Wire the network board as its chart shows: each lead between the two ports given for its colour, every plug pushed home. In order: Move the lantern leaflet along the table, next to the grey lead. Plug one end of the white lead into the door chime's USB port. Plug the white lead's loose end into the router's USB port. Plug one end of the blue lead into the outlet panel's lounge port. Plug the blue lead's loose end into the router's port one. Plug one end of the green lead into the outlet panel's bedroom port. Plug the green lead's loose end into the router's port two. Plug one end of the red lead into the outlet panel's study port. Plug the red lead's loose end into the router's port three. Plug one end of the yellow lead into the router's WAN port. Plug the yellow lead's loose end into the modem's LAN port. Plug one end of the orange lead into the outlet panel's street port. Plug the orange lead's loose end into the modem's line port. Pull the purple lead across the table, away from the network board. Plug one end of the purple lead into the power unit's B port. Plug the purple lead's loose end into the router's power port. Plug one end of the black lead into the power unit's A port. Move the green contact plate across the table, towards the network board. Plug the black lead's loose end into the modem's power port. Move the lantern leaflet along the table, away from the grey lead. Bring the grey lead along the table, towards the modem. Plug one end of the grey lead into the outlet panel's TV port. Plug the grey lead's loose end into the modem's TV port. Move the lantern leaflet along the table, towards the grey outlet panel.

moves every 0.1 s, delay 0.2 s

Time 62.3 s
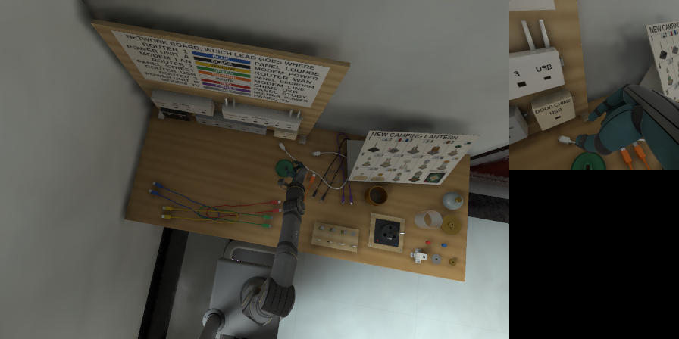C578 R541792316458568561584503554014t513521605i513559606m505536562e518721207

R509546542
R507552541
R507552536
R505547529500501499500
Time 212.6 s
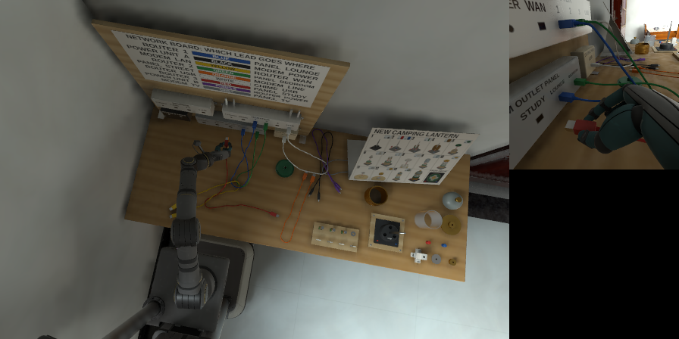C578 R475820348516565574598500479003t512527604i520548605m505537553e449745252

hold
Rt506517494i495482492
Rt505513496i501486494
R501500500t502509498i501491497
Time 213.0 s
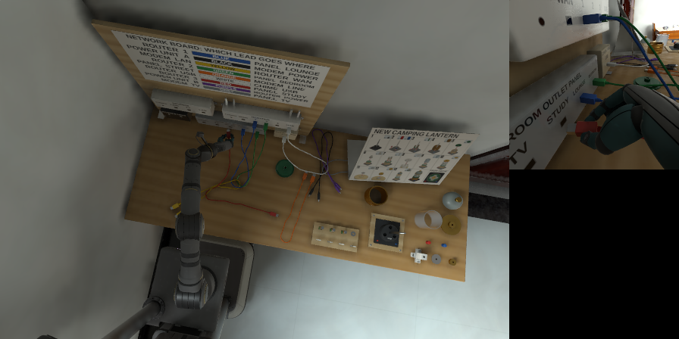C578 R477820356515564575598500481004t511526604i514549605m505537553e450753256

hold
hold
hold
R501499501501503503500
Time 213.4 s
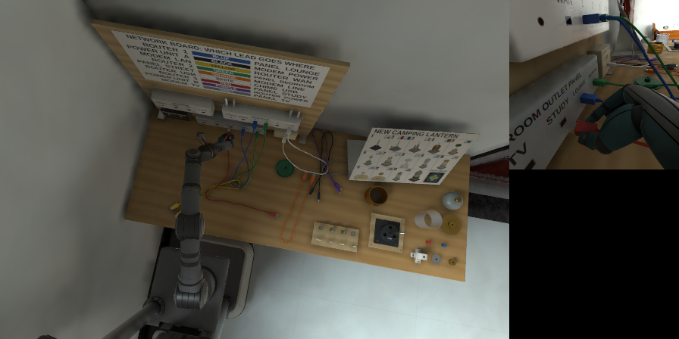C578 R477820356515564575598500481005t511525604i514549605m505537553e450753256

R501499502501507506500
R501499503502510508500
R502499502502510508500
R502500501501507506500
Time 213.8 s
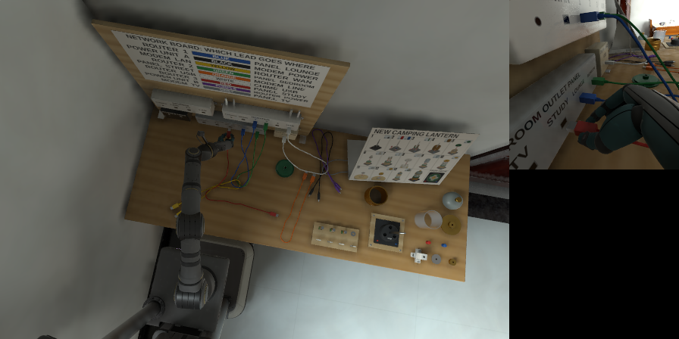C578 R477820356515564575597504477005t511525604i513549605m505537553e451753257

hold
hold
hold
R501499501500497500500
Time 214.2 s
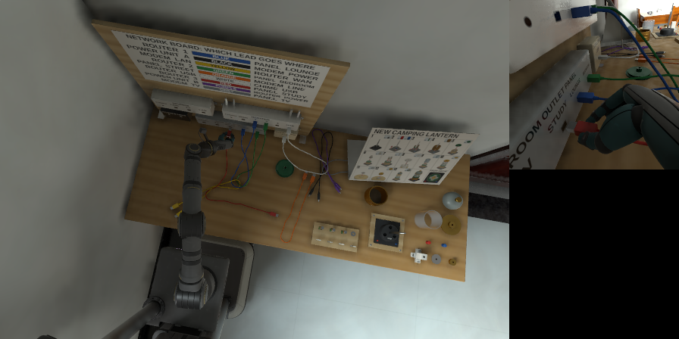C578 R477820357517564575595510470005t511525604i513549605m505537553e451756258

R501499502500495500500
R502499503500495500500
R502499503
R502499503
R501499503
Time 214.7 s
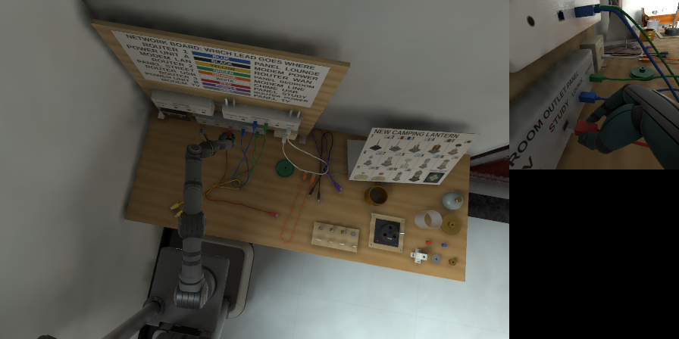C578 R477820357514564575596510473005t511525604i513549605m505537553e452755257

R501499504t501510497
hold
R501500503
R501499503
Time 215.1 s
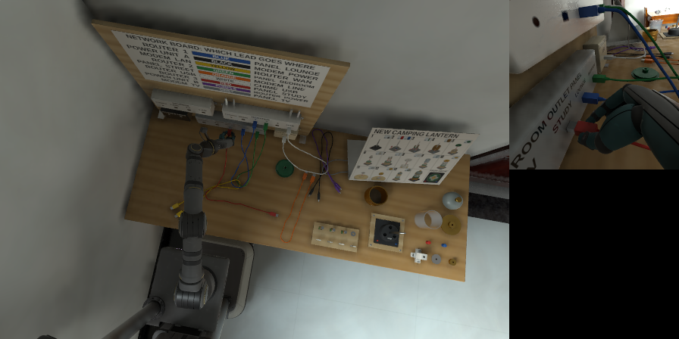C578 R478820358513564575596510474005t511525604i513549605m505537553e452756258

hold
Rt502512497i502488496
Rt502514496i502486495
Rt503516495i503484494
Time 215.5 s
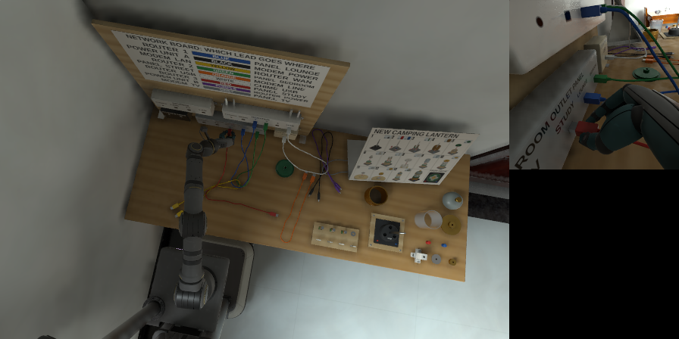C578 R478820359514564575596510474005t510526604i513549605m505537553e452757258

Rt503517494i503482492
Rt504519493i504480491
Rt504520493
R500500501t505523491i504477489
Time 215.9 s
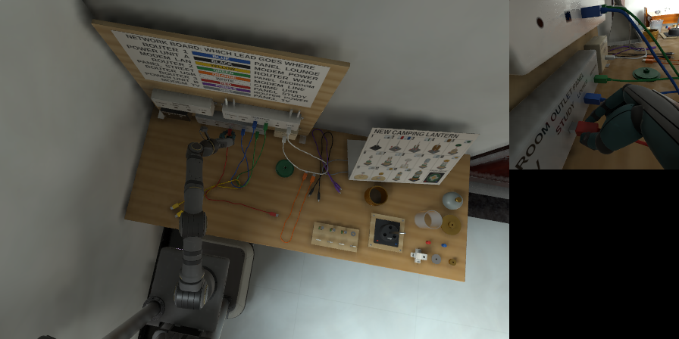C578 R478820359514564575596510474004t510527604i514549606m505537553e452757258

R499500501
R498500503
R498500504t505523491
R498500506
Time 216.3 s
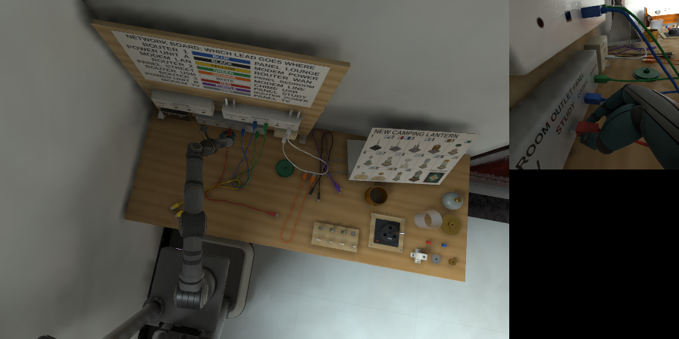C578 R478820359514564575596510474004t509527604i514549605m505537553e452757258

R498500507
R498501507
hold
hold
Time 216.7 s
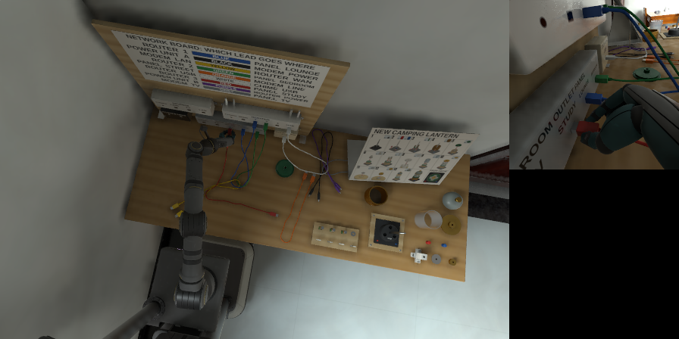C578 R478820360514564575596510474003t509527604i514549605m505537553e452758259

hold
R500500502t505517494i503481492
R501500500500500500500t502506499i501493498
R501501497t500499500i501500500
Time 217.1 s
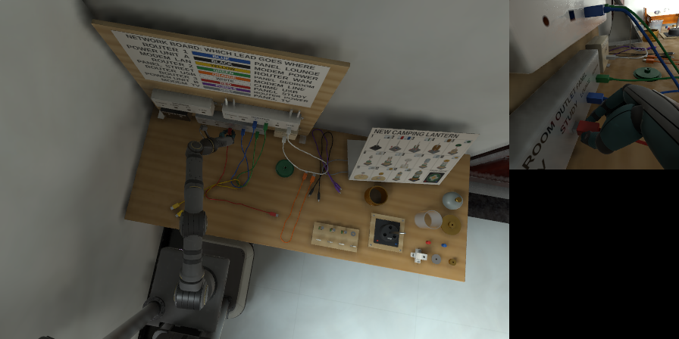C578 R478820360514564575596510474003t509528603i514550606m505537553e452759259

R500502493t500499500i501501500
R498504488t500499500i500502500
R497505484t500498500i500502500
R497503487t500496500i500504500
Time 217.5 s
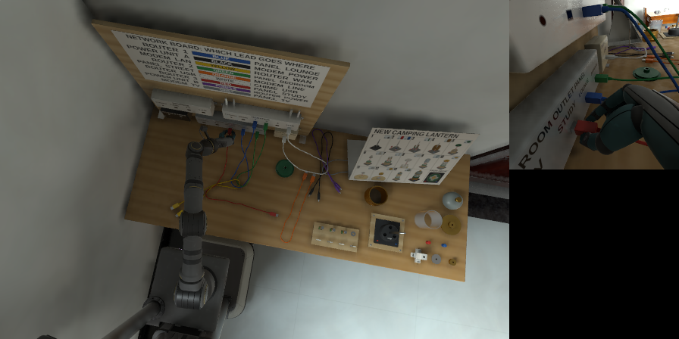C578 R478820359514564575596510474007t509526604i514552606m505537553e452757258

Rt500497500
Rt500499500i499503500m500500501
Rt502500500m500499505
Rt503500500m500500505
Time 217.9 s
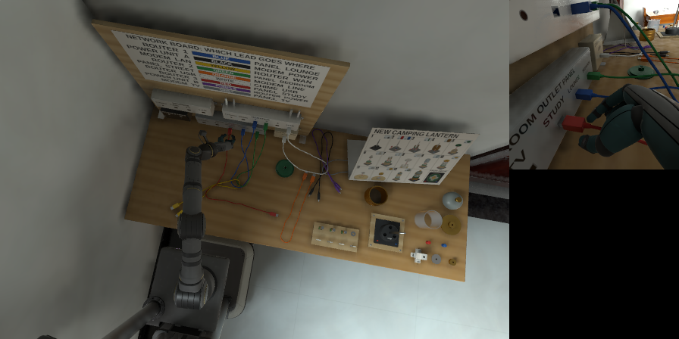C578 R477821355514564575596510474011t509523604i514556606m505537553e452754257

Ri500500499m500500505
Rt502504500i500493499m500500506
Ri500494500
hold
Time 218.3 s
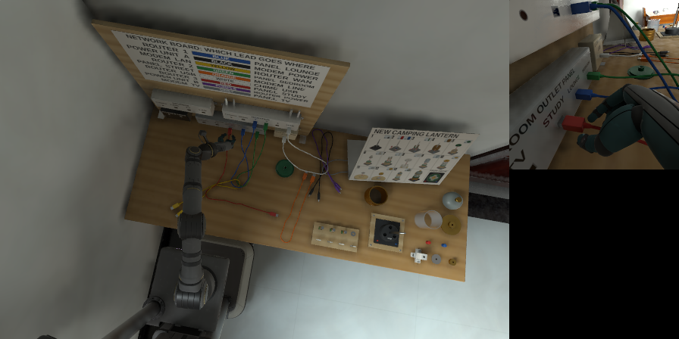C578 R477821355514564575596510474011t512523604i513556605m505537558e452754257

Rt500503500i500495500
Ri500494500
Rt500503501i501494500
Rt500503500i501493499
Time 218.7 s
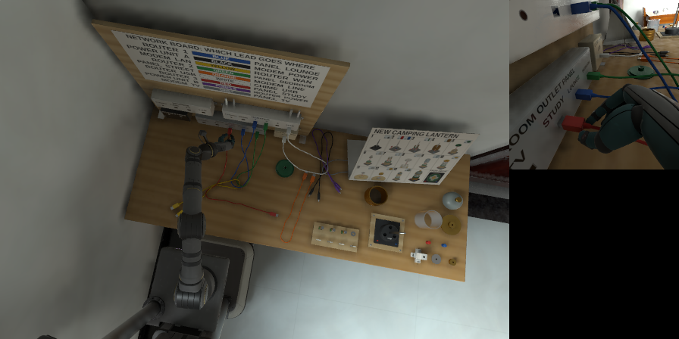C578 R477821355514564575596510474004t512527604i513550606m505537562e452754257

Rt501502499i501494498
Rt501506497i501491496m500500498
Rt501507497m500500497
Rt501509498i501491497
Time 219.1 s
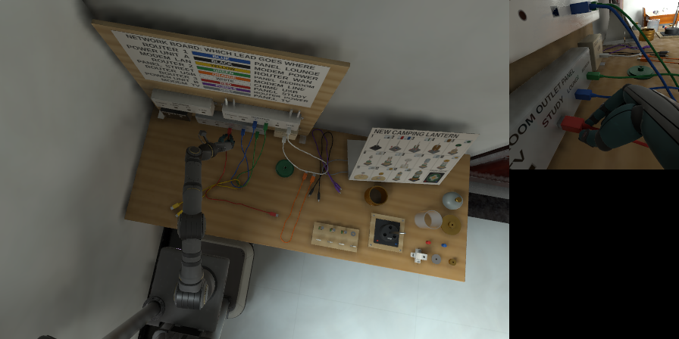C578 R477821355514564575596510474000t512528604i514545606m505537562e452754257

Ri502490497m500500497
Rt502509497i502489496
Rt502510497i502488495m500500497
R500500502t502511496i502488495
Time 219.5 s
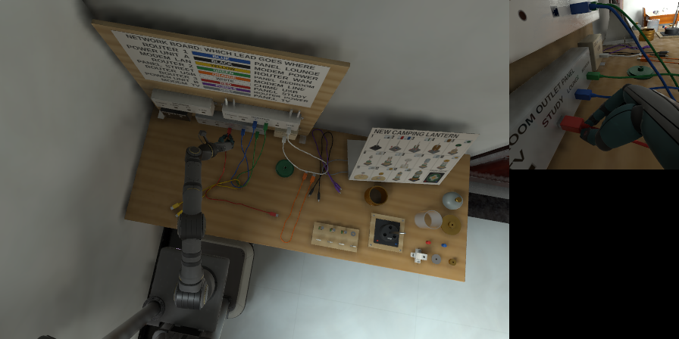C578 R477821355514564575596510474000t512531604i514542605m505537559e452754257

R500500504t502512496i502488495m500500497
R499500506t502513495i502487494
R499500508t503514495i503486493m500500498
R498500510i502485493m500501498
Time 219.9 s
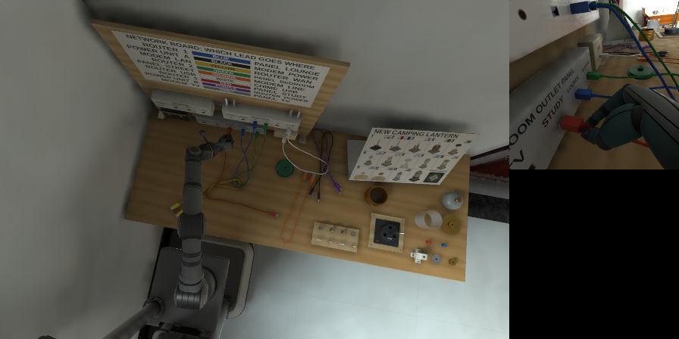C578 R477822355514565575596510473000t512533603i515540604m505537555e452754257

R498500512t503513495i502486493
R499500512
R499500513i503485493
R499500514t504513495
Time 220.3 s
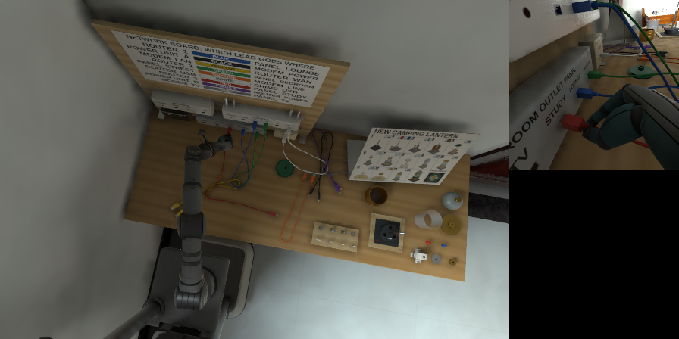C578 R476822356515565575596510473000t511534603i514540604m505538553e451755258

R499500514
hold
Ri503483492
Rt504511496
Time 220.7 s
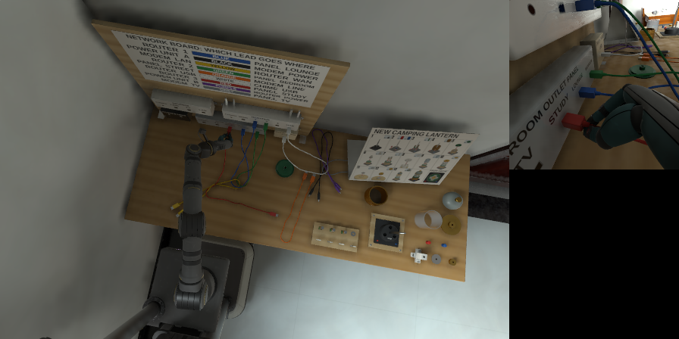C578 R476822357515565575596510473000t510536602i514542605m505538553e451757258

hold
R499498508
R500499504t504505498i502490495m500500502
R501500501500500500500t503493501i500505499m500499506
R502500500t503485502i499515500
R502499499t502486502i498516500m500500505
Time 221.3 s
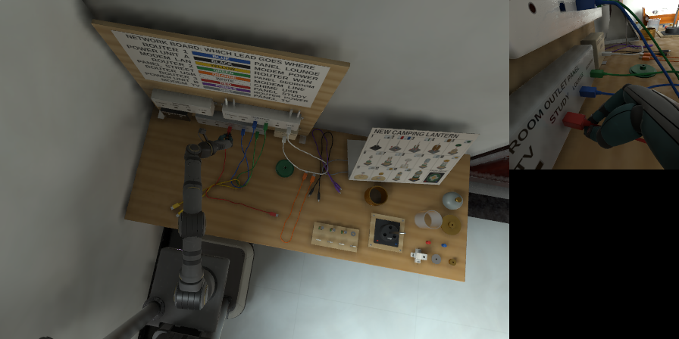C578 R476822357514565575596510473000t510536602i514542605m505538554e451757258

R500496491t501489502i498515501
R498493481t500495501m500500503
R495489468i500501500m500500503
R493486459i500498500m500500502e494460476
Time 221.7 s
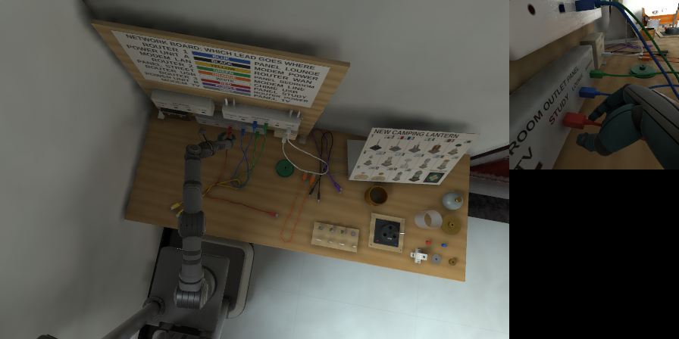C578 R476822356515565575596510473014t512522605i512559605m505537560e451756258

R492486453m500500501
R492487453i500498500
R495492465
hold
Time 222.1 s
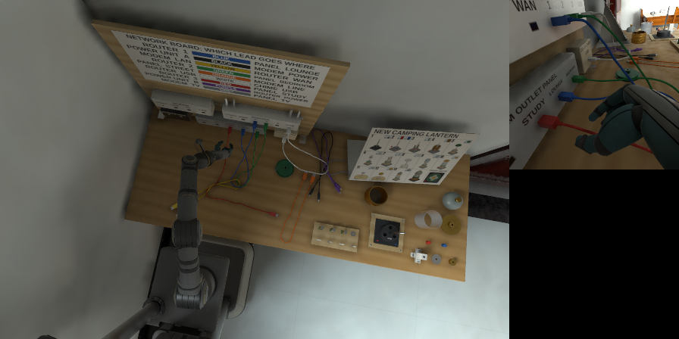C578 R474818343514564575596510473015t512520605i512559605m506537562e450744251

hold
hold
hold
R499496478500503500500
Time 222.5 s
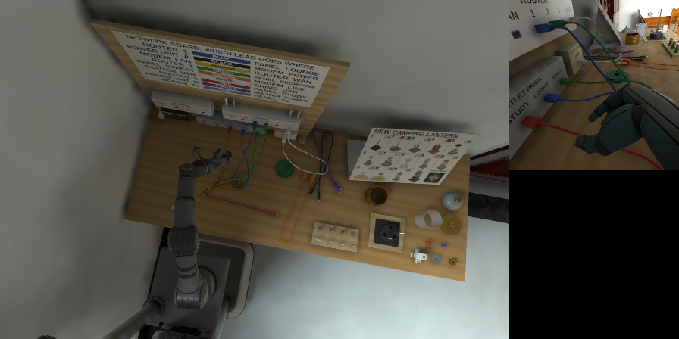C578 R472816337515565575596510473014t512520605i512558605m506537562e449738246

R499492458500506500500
R503492447500512499500
R510495451499518499500
R516499461499523499500
R519501468499525499500
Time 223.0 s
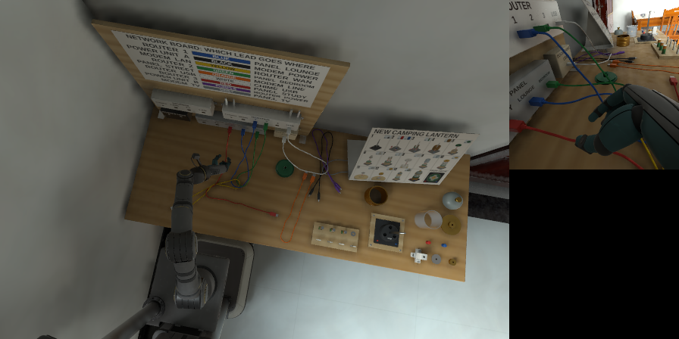C578 R472814326519565574594510468014t512520605i512558605m506537562e448733240

R520502472499526499500
R520502473499526498500
R520502474498525499500
R521502475498525499500
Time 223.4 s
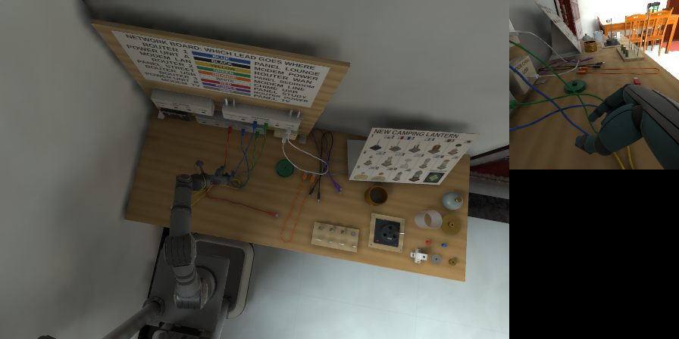C578 R478814314538565566583508444014t512520605i512558605m506537562e448732239

R521502475499525499500
R521503475499525499500
R521502475499525499500
R521502475498525499500
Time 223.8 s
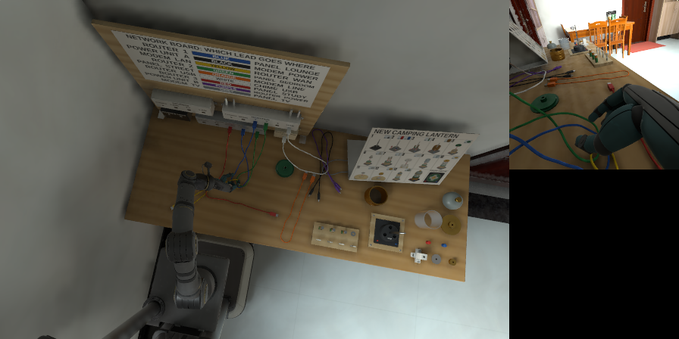C578 R484815306554565554566507425014t512520605i512558605m506537562e449734242

R521502476498525499500
R521502476498524499500
R521502476498524499500
R522502476498524499500
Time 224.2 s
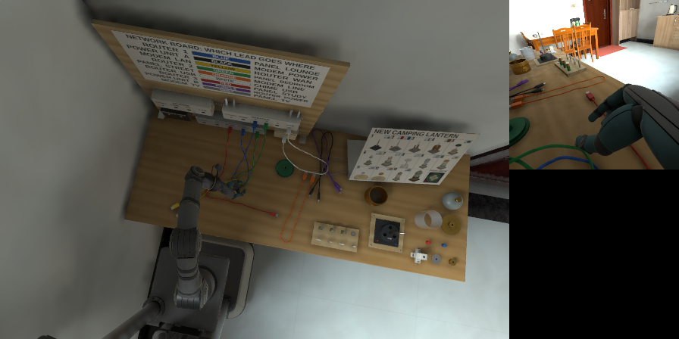C578 R492816296569565532539505408014t512520605i512558605m506537562e451737244

R522502476499525499500
R523502476499525500500
R523502476499525500500
R523502475498525500500
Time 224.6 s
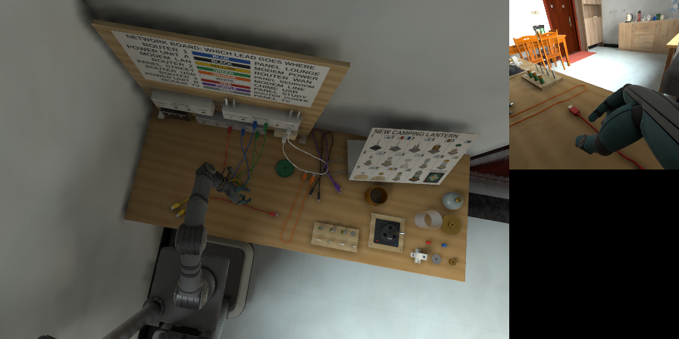C578 R500817287576565511512503401014t512520605i512558605m506537562e455740247

R523502475498524500500
R521502477498523500500
R515501484499516500500
R508501491499509500500
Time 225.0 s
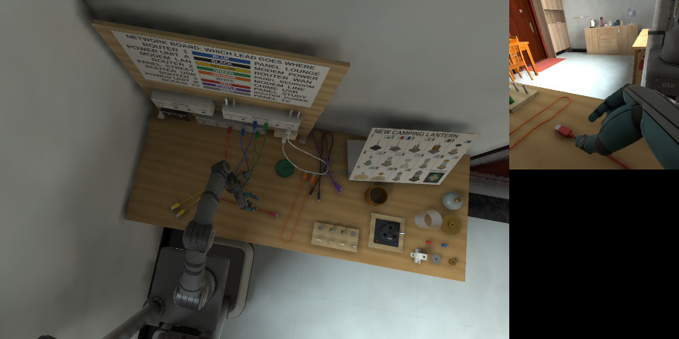C578 R507817278575564488483501401014t512520605i512558605m506537562e461743249

R503500497
hold
hold
hold
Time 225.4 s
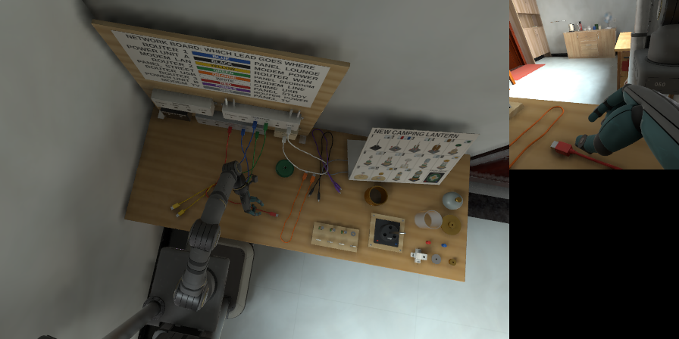C578 R511818274573564476469500405014t512520605i512558605m506537562e464745249

R510511497
R519522495
R528532492
R529534492
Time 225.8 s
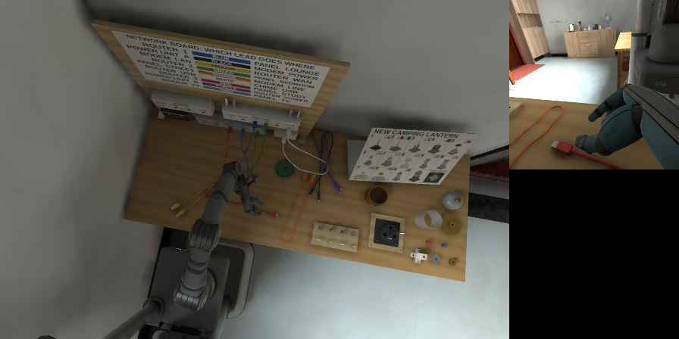C578 R512819273573564476469500405014t512520605i512558605m506537562e464746249

R527533492
R522531493
R515525495501499500500
R509519497
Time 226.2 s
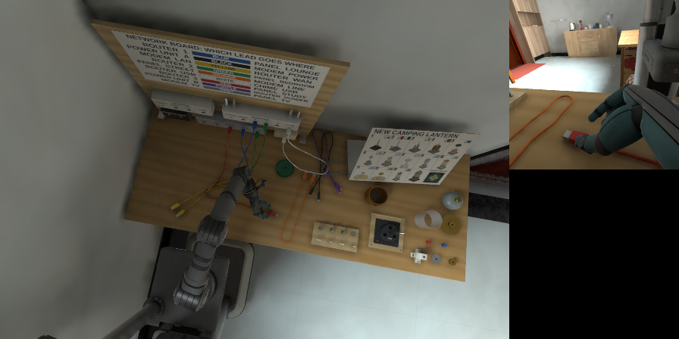C578 R521831271573564476469499405014t512520605i512558605m506537562e469752252

R504511499
hold
R500502500
hold
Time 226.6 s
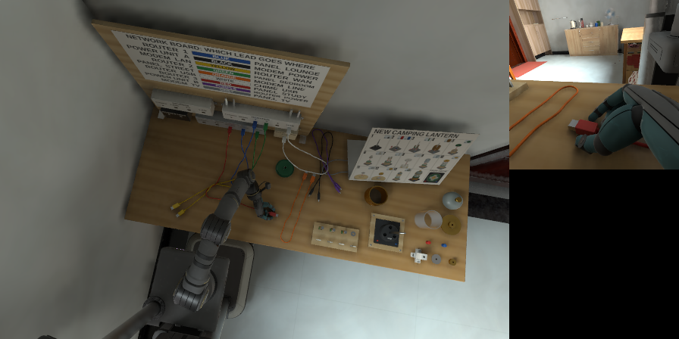C578 R524837270573564477470500405014t513521605i512558605m506537562e471757253

hold
Rt499506500i500495500
hold
Ri500495500
Rt499506500i500494500
Rt499506500i500494500
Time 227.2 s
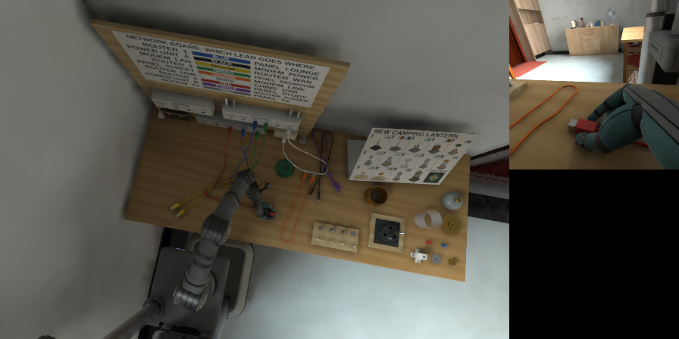C578 R524837270573564477470500405012t514522605i513556605m506537562e471757253

Ri500495500
Rt500509497i501491497m500500499
Rt501516494i503484494m500500497
Rt502521490i504479490
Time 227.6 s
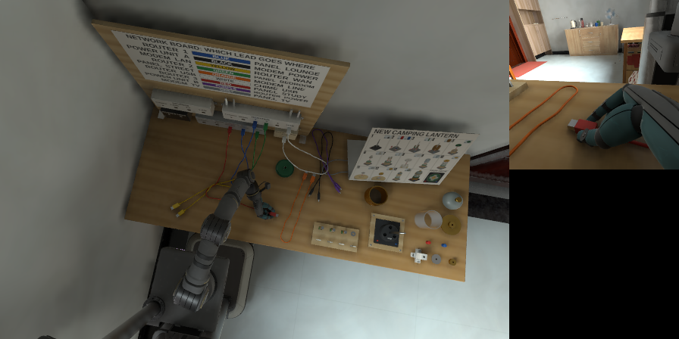C578 R524837270573564477470500405005t513527606i513552606m506537562e471757253

Ri504480491m500500497
Rt501522491i503479491m500500497
Rt500516495i502485495
Rt501518494i503483494m500500497
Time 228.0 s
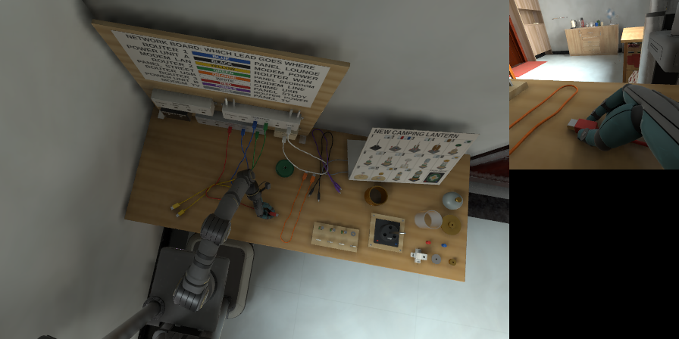C578 R524837270573564477470500405003t514528604i513551605m506537560e471757253

Rt500512497i501488496
R500492500t500514496i502486495m500500498
R501479500t500512497i501487496m500500498
R501462500500497500500t500511496i501489496m500500498
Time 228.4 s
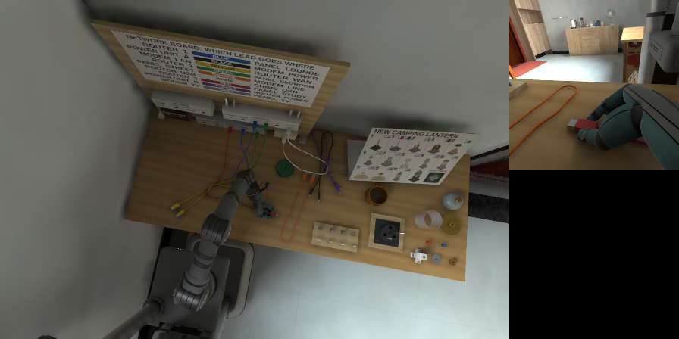C578 R524837270573564477470500405003t514528605i514551606m506537556e471757253

R500448499500491500500m500500498
R499445500500484500500m500501498
R499450503500479500500t501512497
R499460510499476500500
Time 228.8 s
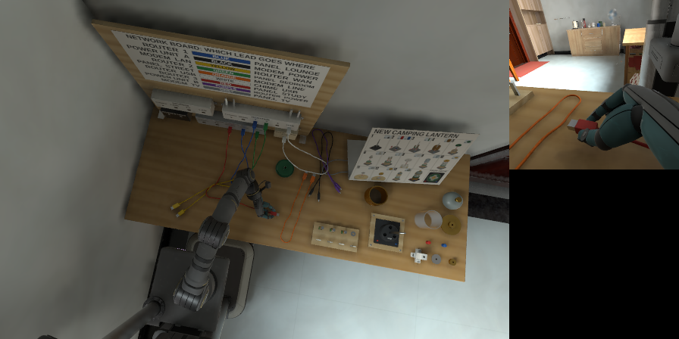C578 R524827270574565480473500404004t513528605i513551606m506537554e470750250

R499468517499475500500
R498473524499475500500
R498477529500475499500
R498479533500475499500
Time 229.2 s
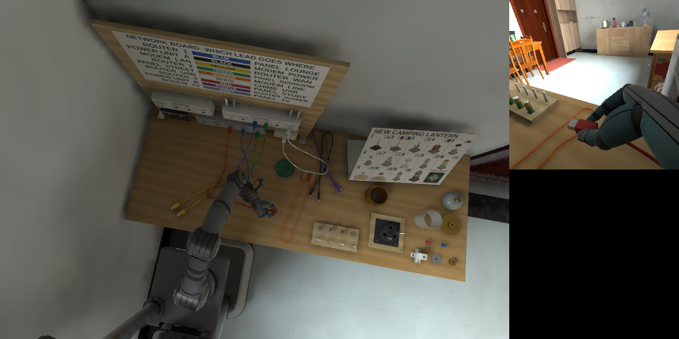C578 R524812273576565499499500400004t513528605i513551606m506538553e464737242

R498481535500475500500
R498481536500475500500
R498481536500475500500t502513496i502488496
R498481536500475500500
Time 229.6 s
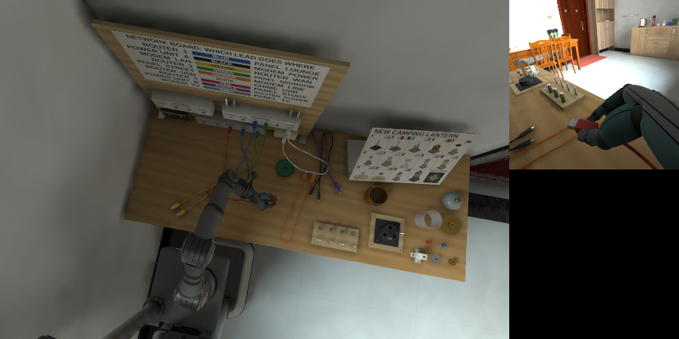C578 R523805284574564521527500404004t513528605i513551606m506538553e461732238

R498481536501475500500t502515495i502486495
R498481536501475500500t501513496i501488496
R499481536501475500500t502515495i502486495
R500482537500475500500t502517494i503484494
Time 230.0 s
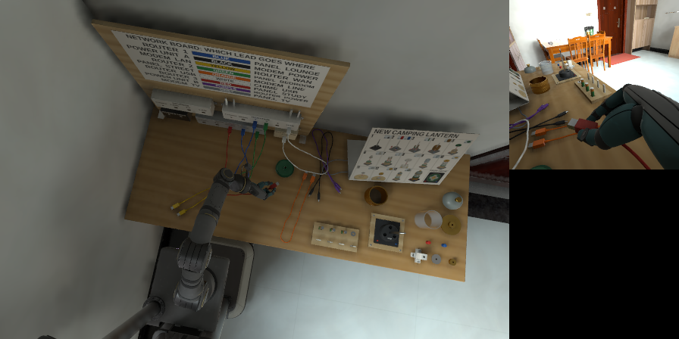C578 R522799297565565540553500415004t514528605i513551606m506538553e459730235

R501483537500474500500t502519493i503482493
R502485538500474500500t502520492i504480492
R503487538500474500500t502522491i504478491
R505490539501475500500
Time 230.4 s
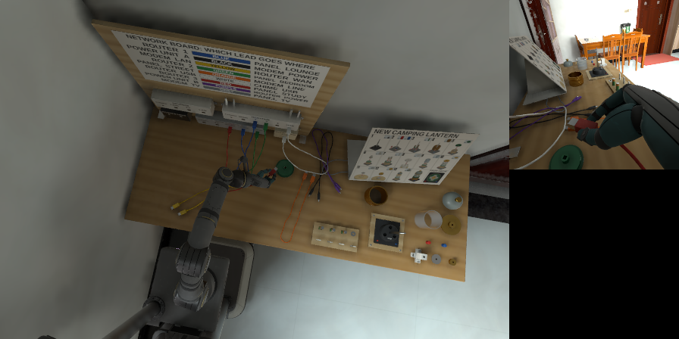C578 R521793309551565557575500434004t514528605i513551606m506538553e459728232

R507494540501475500500
R510497544501476500500
R512499552500476500500
R513499555500481500500
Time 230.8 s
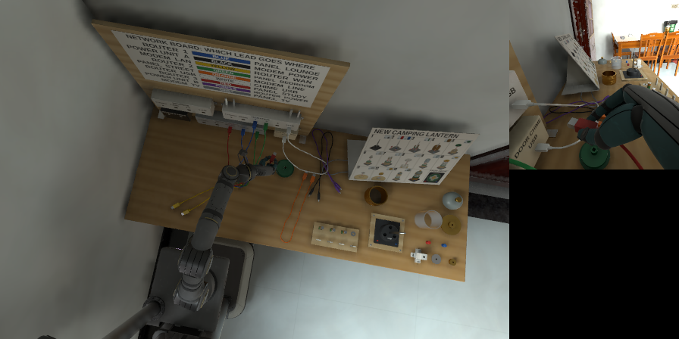C578 R522789323532565569591500458003t514529605i514551606m506538553e461728232

R512500553501488500500
R509500540
R506500523
R503500509
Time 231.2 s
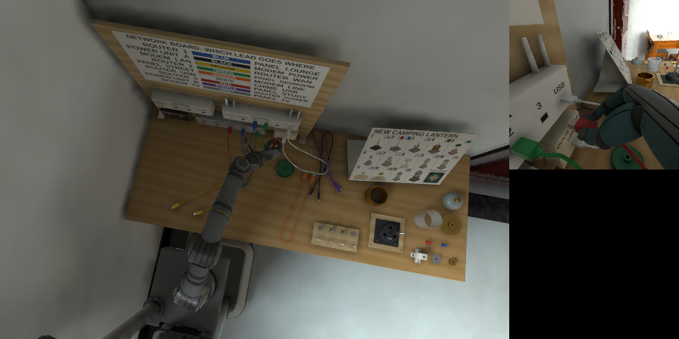C578 R525789340515565574598500480003t514529605i514551606m506538553e467735239

Rt501518493i502481492
Rt500512496i501487496
Rt500510497i502489497
hold
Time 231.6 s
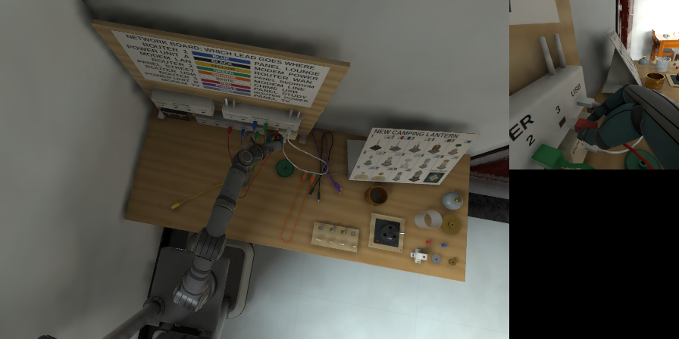C578 R527789346515564575598500481003t514529605i514551606m506538553e469740243

Ri502488496
hold
hold
hold
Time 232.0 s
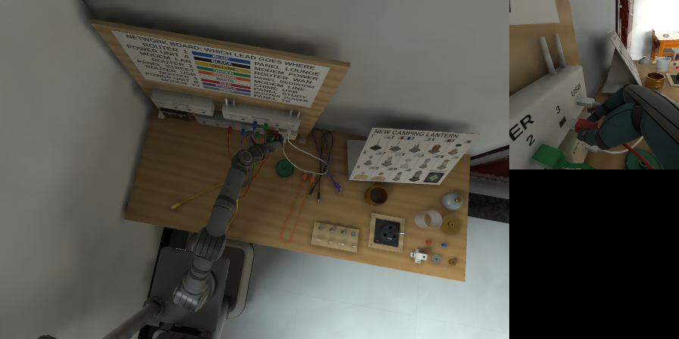C578 R527789346515564575598500481004t514528605i513552606m506538552e469740243

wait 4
R499499503499500497500
R499498507498500494500
R498498508498500494500
R500499506499500496500
